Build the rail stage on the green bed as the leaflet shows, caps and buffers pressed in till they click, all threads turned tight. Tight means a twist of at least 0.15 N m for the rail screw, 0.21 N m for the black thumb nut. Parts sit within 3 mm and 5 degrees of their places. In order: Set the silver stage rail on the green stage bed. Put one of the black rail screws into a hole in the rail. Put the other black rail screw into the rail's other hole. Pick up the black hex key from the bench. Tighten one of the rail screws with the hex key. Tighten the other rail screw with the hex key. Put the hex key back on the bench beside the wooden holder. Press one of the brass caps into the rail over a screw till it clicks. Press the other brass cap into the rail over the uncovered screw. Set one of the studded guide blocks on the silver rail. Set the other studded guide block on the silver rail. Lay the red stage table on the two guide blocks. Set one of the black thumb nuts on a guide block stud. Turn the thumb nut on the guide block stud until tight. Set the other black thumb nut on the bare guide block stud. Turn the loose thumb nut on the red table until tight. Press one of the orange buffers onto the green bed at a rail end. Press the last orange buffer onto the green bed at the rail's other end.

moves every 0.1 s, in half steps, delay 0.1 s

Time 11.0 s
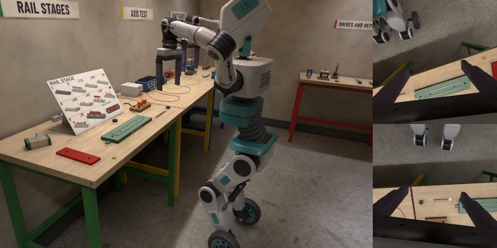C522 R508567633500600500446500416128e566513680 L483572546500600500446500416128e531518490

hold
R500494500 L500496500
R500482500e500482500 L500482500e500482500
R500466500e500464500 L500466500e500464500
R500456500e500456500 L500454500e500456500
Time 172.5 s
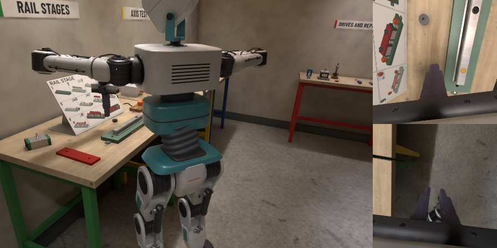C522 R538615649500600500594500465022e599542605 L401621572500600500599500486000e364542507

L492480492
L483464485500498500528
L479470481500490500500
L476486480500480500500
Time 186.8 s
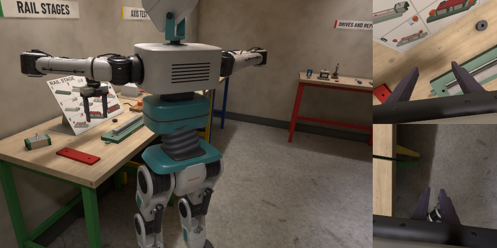C522 R538615648500600500594500465022e599541605 L389623559500600501565499576082e362542493

L420494434498436501500
L420496434498438501500
L421496431498438501500
L419496432498434501500
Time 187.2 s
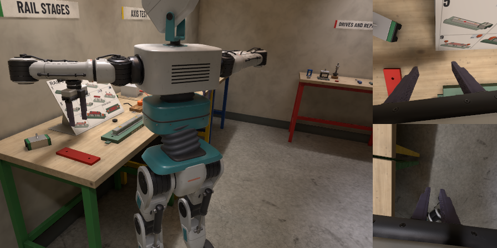C522 R538615649500600500593500465022e599542605 L371622544500600500521499598082e364544472

L418494435498432501500
L420494438500430500500
L419496443500430500500
L415496449498440501500
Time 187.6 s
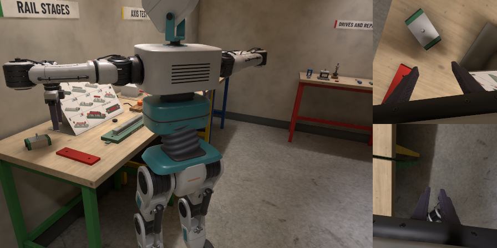C522 R538615649500600500594500465022e599542605 L353621530501600501468500595082e369545458

L412498457498452501500
L425506471499462503500
L445516484499470503500
L474522494499484503500
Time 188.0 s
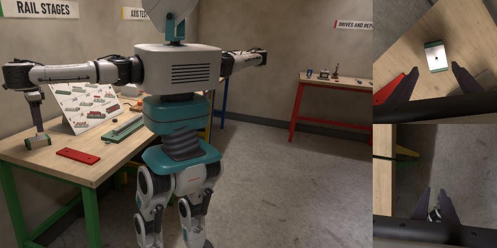C522 R538615649500600500593500465022e599542605 L335621522501600500437500578082e370545456

L493520499
L500512500
hold
hold
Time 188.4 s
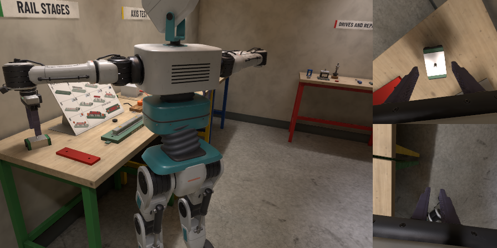C522 R538615649500600500593500465022e599542605 L333625522500600500434500575082e369545457

hold
L500518500
L498536501
L500546500
L501548502
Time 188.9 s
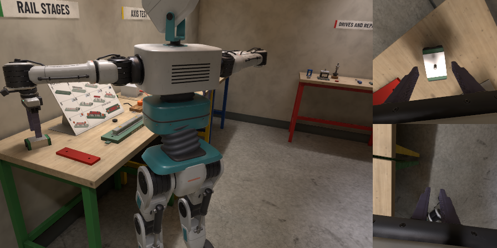C522 R538615649500600500594500465022e599542605 L333628522500600500434500575082e369545457

L501546502
L501540502
L500524500
hold
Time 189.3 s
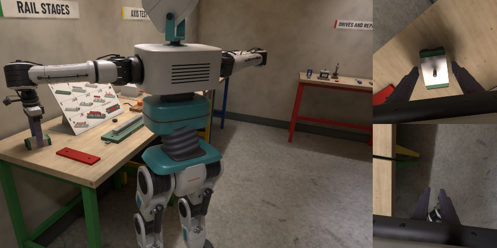C522 R538615649500600500594500465022e599542605 L333638522500600500434500575082e368547460

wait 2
L500500500500500500460
L500500500500500500460
L500500500500500500460
hold
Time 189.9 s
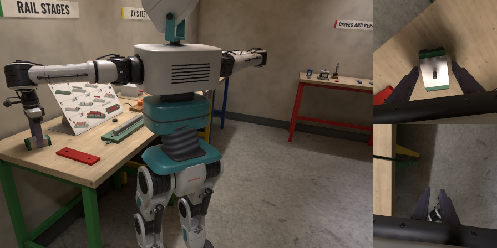C522 R538615649500600500594500465022e599542605 L333639522500600500434500575082e368547460

L500500500500500500460
L500500500500500500490
L500486500500500500490
L500464500500500500490
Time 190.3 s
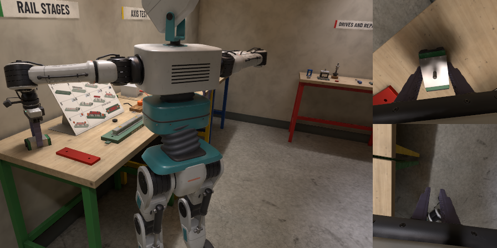C522 R538615649500600500593500465022e599542605 L334639522500600500434500575058e368547460

L502436506
L511416506
L531424513502498499500
L559448523502494499500
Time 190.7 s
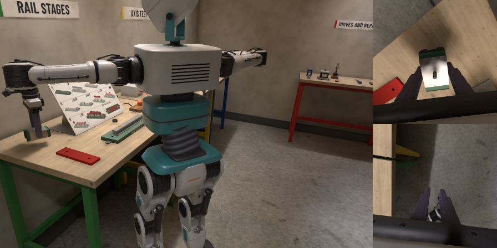C522 R538615649500600500593500465022e599542605 L335626523500600500434500575058e369545457

L582472530500490500500
L593486539499490498500
L594494547499492498500
L590496558500492500500
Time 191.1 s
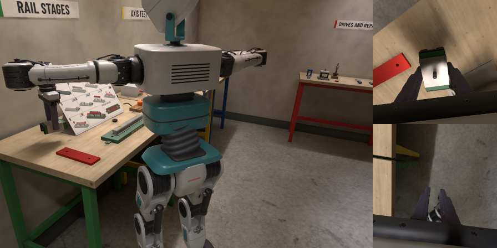C522 R538615649500600500593500465022e599542605 L353621530500600500429500570058e370545456

L584496565500492500500
L581494568499490498500
L576494572501490497500e476498577
L573494575502490499500e480494587
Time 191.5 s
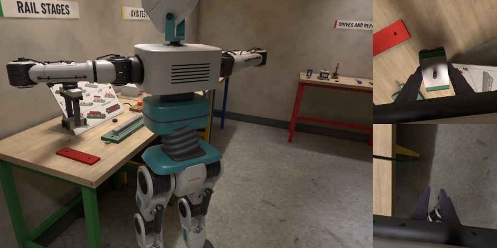C522 R538615649500600500593500465022e599542605 L372622544500600499424500565058e365546468

L572494578500490500500e484500591
L572496578500490500500e489500598
L570496579502490499500
L569492577502492499500
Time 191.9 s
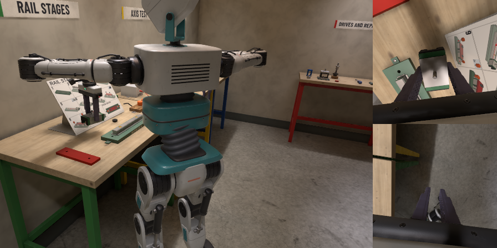C522 R538615649500600500594500465022e599542605 L388622561500600499419500559058e362546489

L569492577502492499500
L570494579500490500500
L570496579500490500500
L572496578502492499500e536502596
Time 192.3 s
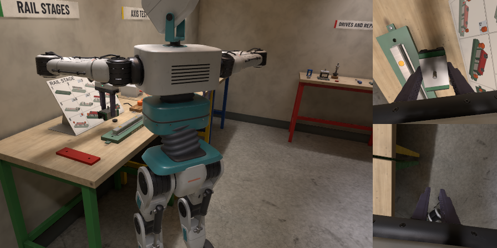C522 R538615649500600500594500465022e599543605 L401621576500600499416500554058e365547512

L569494577502492499500e543500592
L569494577503490501500e547496586
L569494577503490501500e556498585
L569494577502492499500e563504582
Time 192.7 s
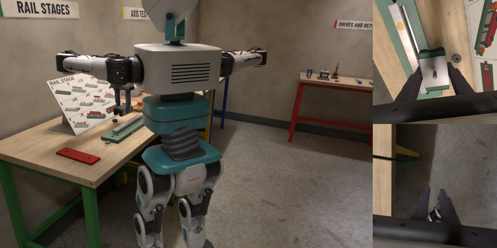C522 R538615649500600500594500465022e599542605 L419622596500600499412500547058e374547533

L570492579502492499500e566500574
L569496577502490499500e573502571
L568498578502490499500e581502568
L566502574502490499500
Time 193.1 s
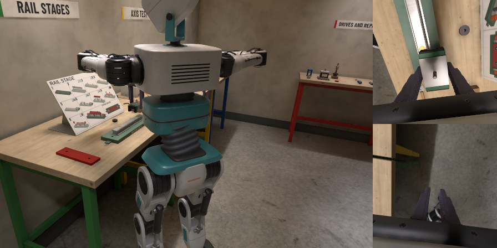C522 R538615649500600500594500465022e599542605 L435622613500600499408501540058e390548550

L553516558503492501500
L530534535
L511540515
L500530504
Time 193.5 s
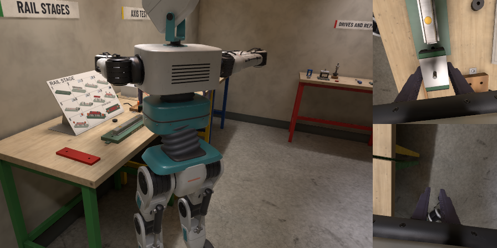C522 R538615649500600500594500465022e599542605 L445626624500600500407500536058e406551560

L497514499
hold
L500496500
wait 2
L497500488500502500500
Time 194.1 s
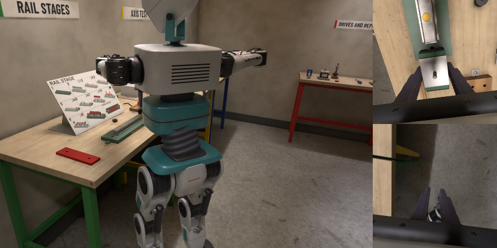C522 R538615649500600500594500465022e599542605 L445632624500600500407500536058e407554560

L492504477
L490502472
L490496472
L489496470
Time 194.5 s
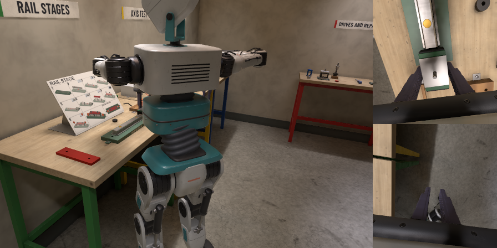C522 R538615649500600500593500465022e599542605 L444633621500600501407500537058e403555558

L486496462e469492483
L482496453e458490472
L479496446e454494467
L478496442e456494467
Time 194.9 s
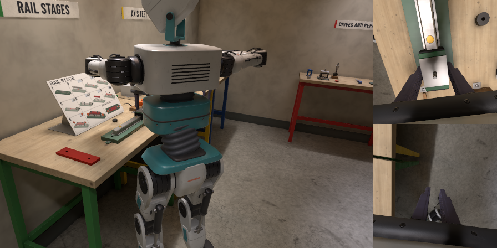C522 R538615649500600500593500465022e599542605 L441633614500600501407500537058e395554553

L478496442
L478496444
L478496442
L480496441
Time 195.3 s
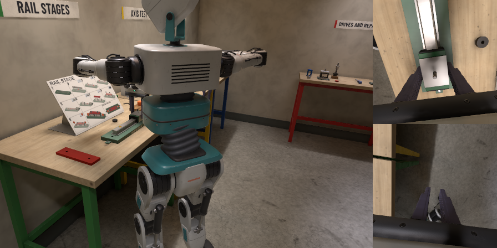C522 R538615649500600500594500465022e599542605 L435633600500600501407500537058e385553545

L480496441
L478496444
L478496444
L478496442
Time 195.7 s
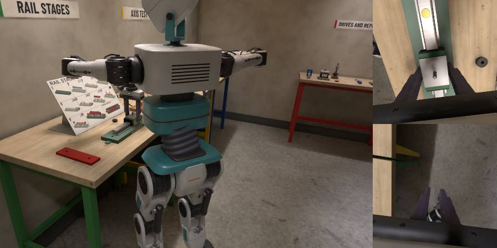C522 R538615649500600500593500465022e599542605 L430633587500600501407500537058e377553535

L478496442e472490453
L478496442e473488453
L478496444
L478496444
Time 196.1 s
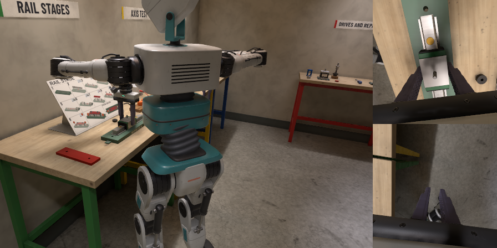C522 R538615649500600500593500465022e599542605 L425633574500600501407500537058e370552525

L481496449
L489496468
hold
hold
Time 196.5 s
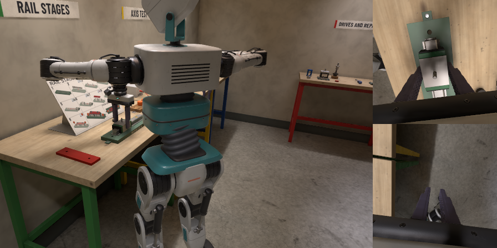C522 R538615649500600500594500465022e599542605 L421633564500600501407500537058e366551515

hold
hold
hold
L502500499500500500518
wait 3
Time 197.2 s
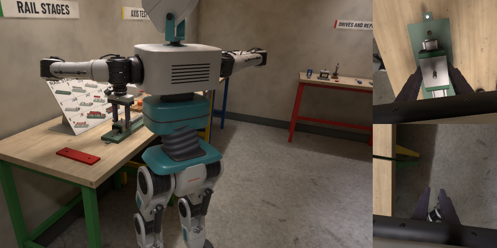C522 R538615649500600500594500465022e599542605 L421633564500600500407500537058e366551515

hold
L500500500
L498490501
L498474501
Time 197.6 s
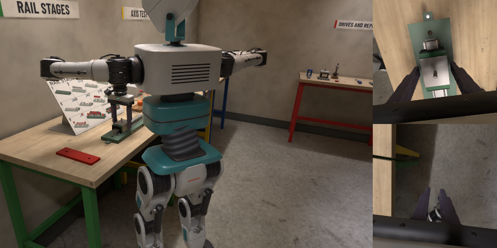C522 R538615649500600500594500465022e599542605 L422633564500600500407500537076e366551515

L500458500
L502450499
L500450500
L500454500
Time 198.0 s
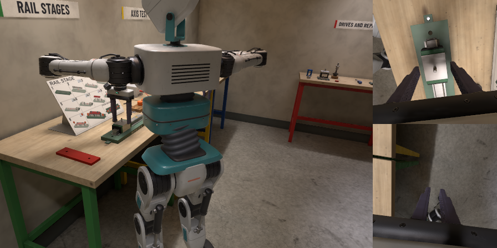C522 R538615649500600500594500465022e599542605 L422625564500600500407500537076e366548515

L499466498
hold
L500498500
hold
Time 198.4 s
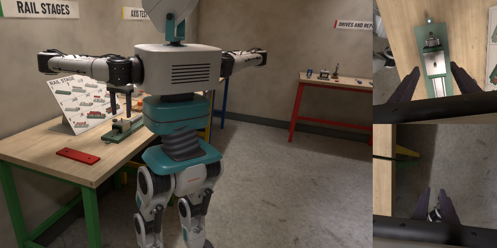C522 R538615649500600500594500465022e599542605 L422617564500600500407500537076e365544514

hold
hold
B500500497
B500500490
B500500481
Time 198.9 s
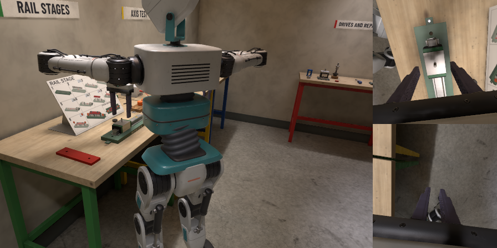C522 R538615648500600500593500464022e599542605 L422617564500600500407500537076e366544515

B500500471
R502500499 B500500460
B500500451
R502500499 L501500502 B500500444
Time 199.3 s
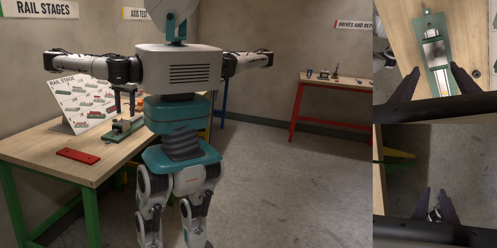C522 R550615644500600500590500456022e607542596 L427618571500600500411500545076e366545526

R502500499 B500500438
B500500432
R502500499 B500500427
L502500499500502500500 B500500424
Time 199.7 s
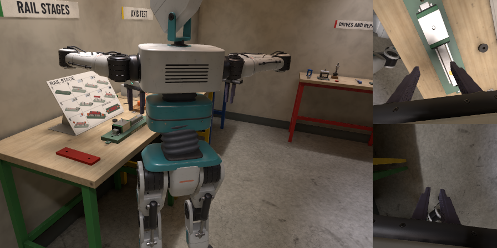C522 R575615632500600500580500440022e621542573 L440618583500600500421500561076e372545551

B500500422
B500500422
B500500423
B500500425
